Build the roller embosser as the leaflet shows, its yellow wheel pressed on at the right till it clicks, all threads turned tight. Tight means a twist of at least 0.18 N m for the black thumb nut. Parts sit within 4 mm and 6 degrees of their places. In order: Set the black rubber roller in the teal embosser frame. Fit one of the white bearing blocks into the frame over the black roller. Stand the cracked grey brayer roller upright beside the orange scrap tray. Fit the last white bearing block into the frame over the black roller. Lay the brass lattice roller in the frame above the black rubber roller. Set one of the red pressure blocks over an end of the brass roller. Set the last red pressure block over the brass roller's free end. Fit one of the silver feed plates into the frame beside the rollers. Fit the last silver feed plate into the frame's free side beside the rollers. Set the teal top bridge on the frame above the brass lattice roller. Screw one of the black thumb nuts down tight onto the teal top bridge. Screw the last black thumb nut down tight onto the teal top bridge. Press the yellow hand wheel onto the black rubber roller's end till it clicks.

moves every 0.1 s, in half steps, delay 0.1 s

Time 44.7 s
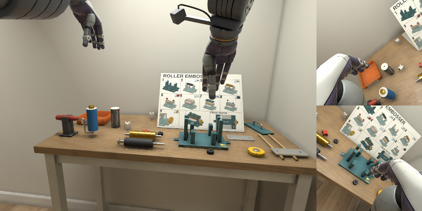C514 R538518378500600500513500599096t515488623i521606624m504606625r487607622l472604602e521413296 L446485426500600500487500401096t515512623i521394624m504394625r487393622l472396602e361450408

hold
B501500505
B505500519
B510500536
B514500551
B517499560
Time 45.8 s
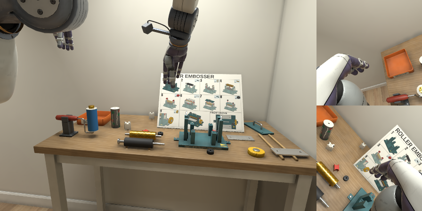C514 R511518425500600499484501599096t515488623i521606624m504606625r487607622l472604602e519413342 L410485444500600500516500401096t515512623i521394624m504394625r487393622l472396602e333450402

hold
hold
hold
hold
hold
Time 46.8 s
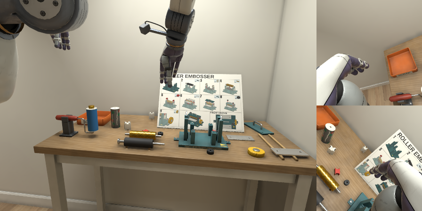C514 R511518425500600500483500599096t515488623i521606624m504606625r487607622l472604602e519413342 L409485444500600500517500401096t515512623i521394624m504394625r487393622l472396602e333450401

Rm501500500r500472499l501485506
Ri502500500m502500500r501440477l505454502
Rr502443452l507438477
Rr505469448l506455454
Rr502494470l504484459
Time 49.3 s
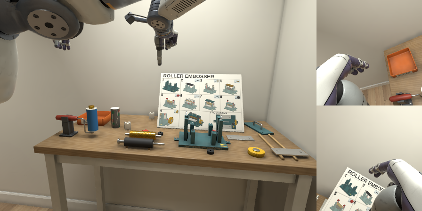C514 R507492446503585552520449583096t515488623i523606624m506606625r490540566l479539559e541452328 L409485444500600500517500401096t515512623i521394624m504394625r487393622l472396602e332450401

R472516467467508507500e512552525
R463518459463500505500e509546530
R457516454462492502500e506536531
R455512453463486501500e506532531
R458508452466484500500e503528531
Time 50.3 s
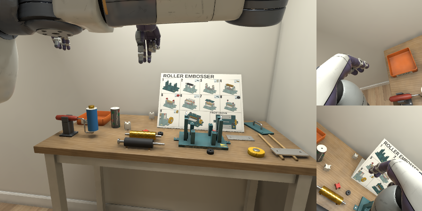C514 R490498424500600501508499600096t515488623i523606624m506606625r490540566l479539559e544471341 L409485444500600500517500401096t515512623i521394624m504394625r487393622l472396602e332450401

R496500498
hold
R500500500
hold
R500502500t500504501i500494501m500495500
R489516499500504500500t500512501i500485501m500488500
R479536498497508501500t500512501i500486501m500488500
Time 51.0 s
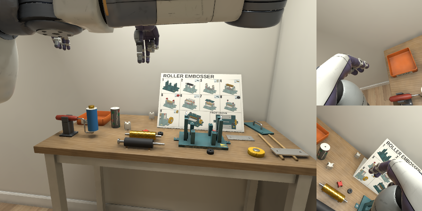C514 R489498424500600501508499600096t515490624i523601625m506603625r490540566l479539559e544471342 L409485444500600500517500401096t515512623i521394624m504394625r487393622l472396602e333450401

R476562498497508501500t500513500i501489500m500488500
R480584498500506500500t500512500i501489500m500488500
R489598499t500511500i500496500m500489500
R496598498500502500500t500506500i500496500m500495500
R498596499t500502500
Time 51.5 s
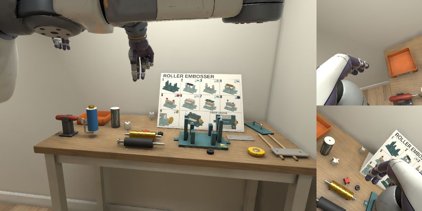C514 R485518423500600499513501599059t515510624i524584626m506583625r490540566l479539559e544470343 L409485444500600500517500401096t515512623i521394624m504394625r487393622l472396602e333450401

R498594499t500511499i499492499m500495499r500500498l500500499
R498576499t500503500i500499500m500498500r500500499l500499500
R498554499t500499500l500500501
R500528500r500500501
R500510500
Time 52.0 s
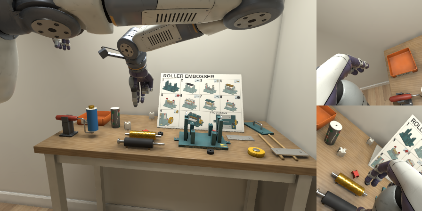C514 R484537423500600499513501599052t515514624i524581626m506581625r490540565l479539559e544470347 L409485444500600500517500401096t515512623i521394624m504394625r487393622l472396602e333450401

hold
hold
hold
R500506500e500510496 L500508500e500506500
R500520500e500524496 L500520500e500520500
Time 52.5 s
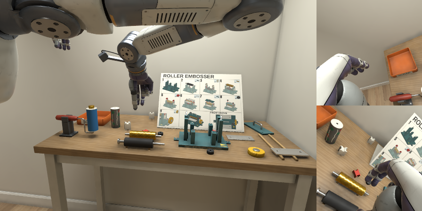C514 R484538423500600499514501599054t515513624i524581626m506581625r490540566l479539560e544471347 L409486444500600500517500401096t515512623i521394624m504394625r487393622l472396602e332451401

R500536500e499538497 L500536500e500536500
R500548500e501546498 L500548500e500546500
R500556500e500548500 L500556500e499552502
R500554500e499546502 L500554500e499550502
R502548501e500542500 L500548500e499546502
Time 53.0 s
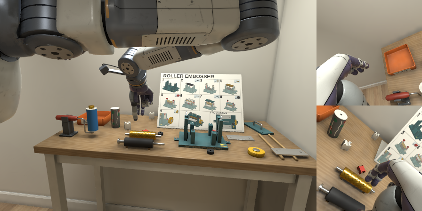C514 R484551423500600499513501599054t515513624i524581626m506581625r490540566l479539560e544482347 L409498444500600500517500401096t515512623i521394624m504394625r487393622l472396602e332462402

R500540500e500540500 L500540500e500540500
R500538500e500540500 L500540500e500540500
R500540500e501542498 L500540500e500540500
R500540500e501540498 L500540500e500540500
R500536500e501540498 L500536500e500538500
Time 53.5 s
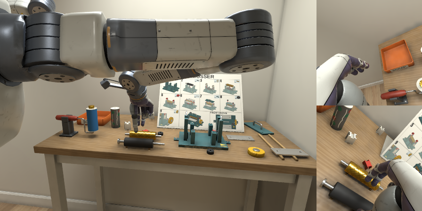C514 R485560423500600499514501599054t515513624i524581626m506581625r490540566l479539560e544491347 L409508444500600500517500401096t515512623i521394624m504394625r487393622l472396602e332471402

R500528500e500536496 L500528500e501534498
R500514500e500526496 L500516500e501522498
L500504500
hold
hold
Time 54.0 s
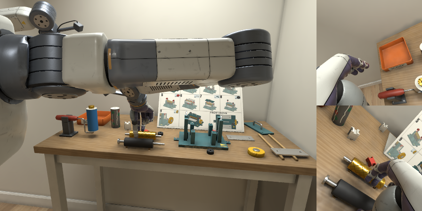C514 R484565423500600499514501599054t515513624i524581626m506581625r490540566l479539560e544498346 L409512444500600500517500401096t515512623i521394624m504394625r487393622l472396602e332478401

hold
hold
R499518502
R498534504502500501500
R501540503
R501534503
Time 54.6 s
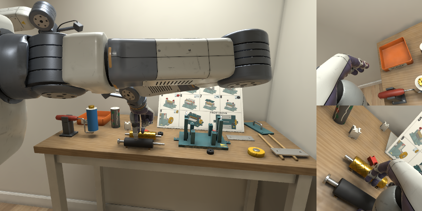C514 R484569423500600500514500599054t515513624i524581626m506581625r490540566l479539560e544499348 L409513444500600500517500401096t515512623i521394624m504394625r487393622l472396602e332478401

R500532500
R498528499
R500518500
hold
hold
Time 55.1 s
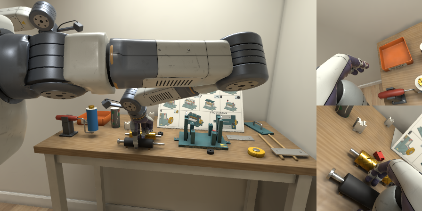C514 R484576424500600500514500599054t515513624i524581626m506581625r490540566l479539560e544500351 L409513444500600500517500401096t515512623i521394624m504394625r487393622l472396602e332478401

hold
Rt500506500i500495500m501495500
hold
Ri500495500m500495500
Rt500504500i500494500m500495500
Rt500504500i500494500m500495500
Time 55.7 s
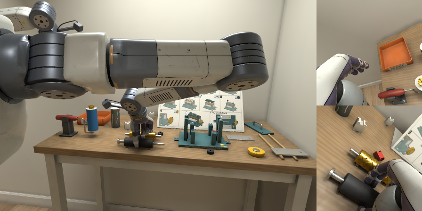C514 R484576423500600500514500599041t515519624i524575626m506575625r490540566l479539560e544500351 L409513444500600500517500401096t515512623i521394624m504394625r487393622l472396602e332478401

Ri500494500m500495500
Rt500504500i500494500m500495500
Rt500504500i500494500m500495500
Rt500506499i499496499m500497499
Rt501521494i498489496m499491496r500500498l500500498
Rt503534488i498483494m499484493r500500497l501500497
Rt504538485i498480493m499482492
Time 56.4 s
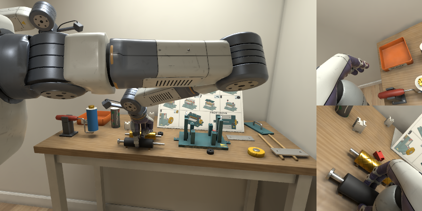C514 R484576424500600500514500599031t515523624i523569625m506569625r490540565l478539559e544500351 L409513444500600500517500401096t515512623i521394624m504394625r487393622l472396602e332478401

R505488498t504538485i498479493m499481492r500500497l501501497
R514468499r500500497
R537450499r500500497l500500498
R566440499r500500497l500500498
R589438500
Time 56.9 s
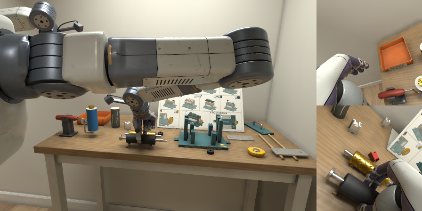C514 R490569423500600500514500599030t515524624i524568625m506568625r491540560l479540555e544495341 L409513444500600500517500401096t515512623i521394624m504394625r487393622l472396602e332478401

R598438499m500482493r500501497l500501498
R598438499e487472423
R599438501e487480436
R599442506t505538484r499501499l500501498e488484455
R602446509e491488466
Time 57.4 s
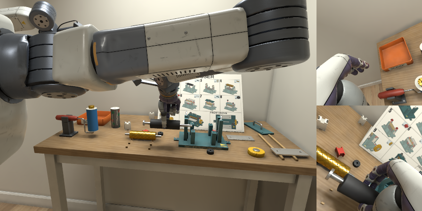C514 R515553423499600500514500599030t515524624i525568625m507568625r491541557l479541552e541488322 L409513444500600500517500401096t515512623i521394624m504394625r487393622l472396602e332478401

R601452518
R602462530501500498500r500502499
R597478543
R590496556
R569514553
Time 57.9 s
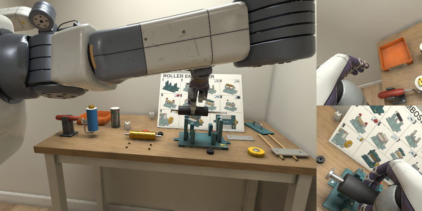C514 R542544431499600500514500599030t515524624i525568625m507569625r490543556l478542551e542489326 L409513444500600500517500401096t515512623i521394624m504394625r487393622l472396602e332478401

R540532535
R517532514
R504516502
hold
hold
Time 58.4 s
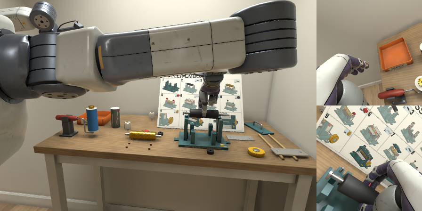C514 R550550437500600500514500599030t515524624i525568625m507569625r490543556l478542551e543491332 L409513444500600500517500401096t515512623i521394624m504394625r487393622l472396602e332478401

hold
R499518502500502500500
R499538502500504500500
R498554499
R498558499t506538484
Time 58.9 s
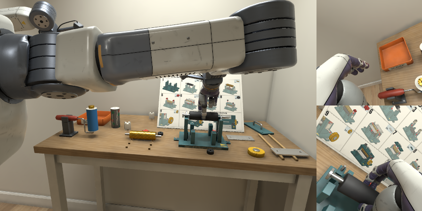C514 R549554438500600500515500599030t515524624i525568625m507569625r490543556l478542551e543491332 L409513444500600500517500401096t515512623i521394624m504394625r487393622l472396602e332478401

R498552499
R500540500
R500528500
R500520500
R498512499
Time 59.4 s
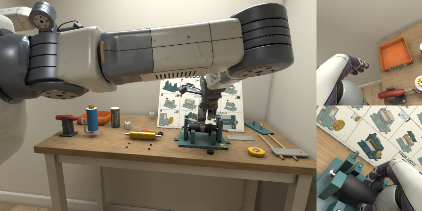C514 R549566438500600500515500599030t516524624i525568625m507568625r490543556l478542551e544492335 L409513444500600500517500401096t515512623i521394624m504394625r487393622l472396602e332478401

hold
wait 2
Rt503521494i498489497m499490497
Rt500499500i500499500m500499500
Rt500498500i500502500m500502500
R501500498t500496500i500504500m500504500
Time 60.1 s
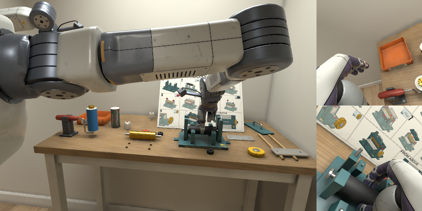C514 R549568438500600500515500599034t515521625i525570626m507570625r490543556l478542551e544492336 L409513444500600500517500401096t515512623i521394624m504394625r487393622l472396602e332478401

Rt500491500i500509500m500509500r500499502l500499501
Rt500493500i499509500m500509500r500497503l501497503
Rt500497500i499504500m499504500r500499505l501498505
Rt500501500r500499503
Rr500500502l500500502
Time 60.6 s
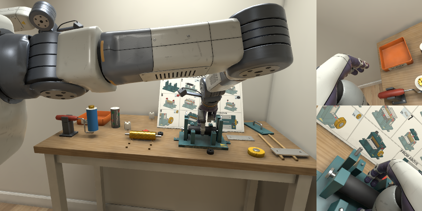C514 R549568437500600500515500599049t515515624i524578626m506578625r490541561l479539555e544492336 L409513444500600500517500401096t515512623i521394624m504394625r487393622l472396602e332478401

Rm500499500r500499505l500500503e501508498
hold
Rr500499503l500500503
R500486500r500500501
R497460501r500500501
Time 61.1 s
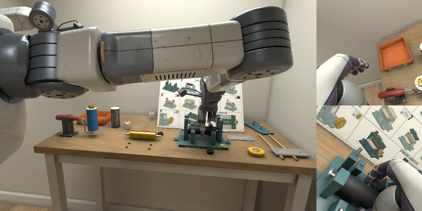C514 R549567437500600500515500599047t515516625i524578626m506577625r490540565l478539559e544493335 L409513444500600500517500401096t515512623i521394624m504394625r487393622l472396602e332478401

R486432506500498500500
R468416512500494500500
R445420522500492500500
R422440531500488500500
R404462539500484500500
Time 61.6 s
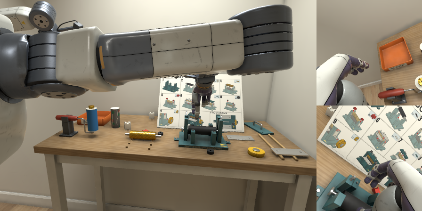C514 R541550441500600501511499599047t515516625i524578626m506577625r490540566l478539559e544492334 L409513444500600500517500401096t515512623i521394624m504394625r487393622l472396602e332478401

R396484542499484502500
R393500542499484502500
R393510542500484500500
R393516542500484500500
R394522541500484500500
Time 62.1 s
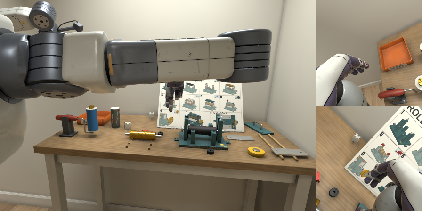C514 R511548453500600500495500600047t515516625i524578626m506577625r490540566l478539559e544498352 L409513444500600500517500401096t515512623i521394624m504394625r487393622l472396602e333478401

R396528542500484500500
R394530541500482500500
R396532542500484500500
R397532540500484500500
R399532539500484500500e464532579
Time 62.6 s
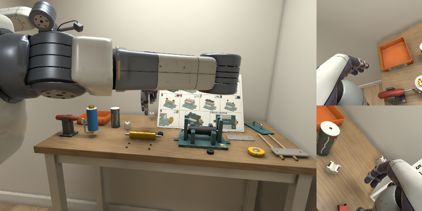C514 R483556463500600500480500598047t515516625i524578626m506577625r490540566l478539559e538508373 L409513444500600500517500401096t515512623i521394624m504394625r487393622l472396602e333478401

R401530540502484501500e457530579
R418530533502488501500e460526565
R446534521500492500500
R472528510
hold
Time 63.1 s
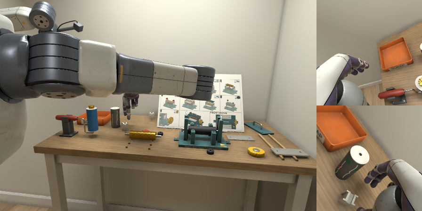C514 R466564470500600499471501596047t515516625i524578626m506577625r490540566l478539559e530513386 L409513444500600500517500401096t515512623i521394624m504394625r487393622l472396602e333478401

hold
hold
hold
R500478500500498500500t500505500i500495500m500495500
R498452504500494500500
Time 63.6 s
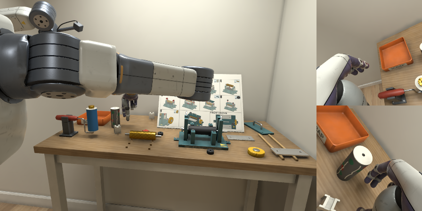C514 R465564470500600500471500596047t515516625i524577626m506577625r490540566l478539559e530514387 L409513444500600500517500401096t515512623i521394624m504394625r487393622l472396602e332478401

R493428512502482501500t500505500i500496500m500496500
R488422523500468500500t500504499i500498499m500498499
R482440533500456500500t500511498i499494499m500495499r500500498l501500498
R478466540500446500500t500502500i500498500m500498500r500500499l501500500
R479494543500442500500t499497501i500501501m500501501r500500501l500500501
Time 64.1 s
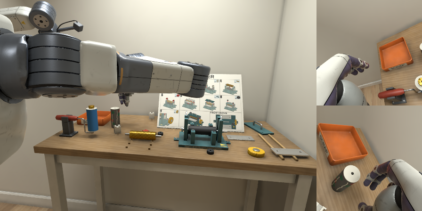C514 R462548476500600500447500585028t516527623i523569625m506570625r490540565l479539558e527511391 L409513444500600500517500401096t515512623i521394624m504394625r487393622l472396602e332478401

R478508545500442500500r500500501
R477524542500442500500i500502500
R477532542501442498500e441510555
R479536543501442498500
R479538543500444500500
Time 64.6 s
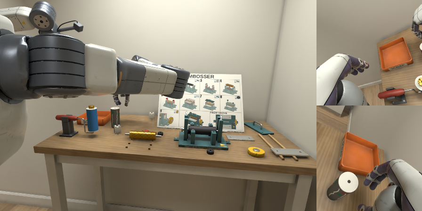C514 R456553488500600500409500542036t515522625i524572625m506572626r490540566l478539560e511515407 L409513444500600500517500401096t515512623i521394624m504394625r487393622l472396602e333478401

R477544542502444501500
R480548537503450499500
R487550525501466498500
R494546511501482498500
R501528503
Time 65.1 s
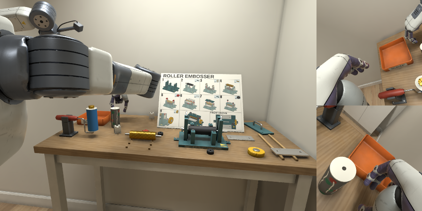C514 R451565496500600500400500507036t515522625i524572625m506572626r490540566l478539560e490517419 L409513444500600500517500401096t515512623i521394624m504394625r487393622l472396602e333478401

hold
hold
hold
hold
Rt500499500i500502501m500499499
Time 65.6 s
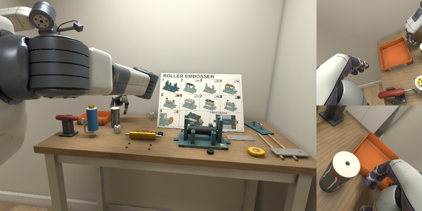C514 R451567496500600500400500506036t515522625i524572625m506572626r490540566l478539560e489518419 L409513444500600500517500401096t515512623i521394624m504394625r487393622l472396602e333478401

Rt500492501i499510502m499491495
Rt500480501i496522501m499480479
Rt500472499i495527498m500475461
Rt500475497i494522496m500483458
Ri495512497
